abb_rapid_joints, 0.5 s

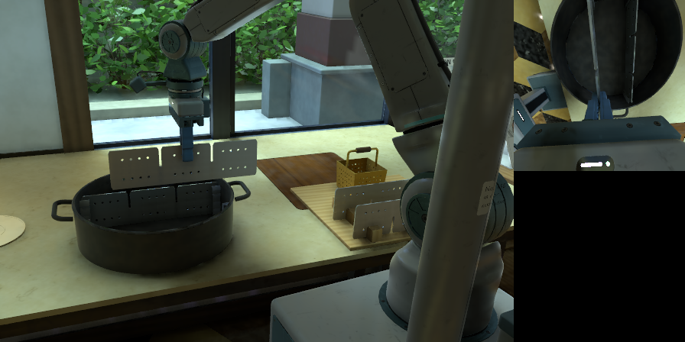R joints -10 28 24 95 -13 59 -47, 522 240 196, 0 0 -100, 100 -8 0, 3. Torso joints 458. Camera -374 491 535, 84 -38 -37, -40 -91 2
MoveAbsJ [-9.5,28.3,24.3,95.3,-13.1,59.3,-47.2], vmax, fine, tool0;
g_MoveTo 2.6;
Set_torso [457.9];

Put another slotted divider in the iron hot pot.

MoveAbsJ [-16.7,34.3,23.6,90.3,-15.3,58.3,-40.0], vmax, fine, tool0;
g_MoveTo 0.0;
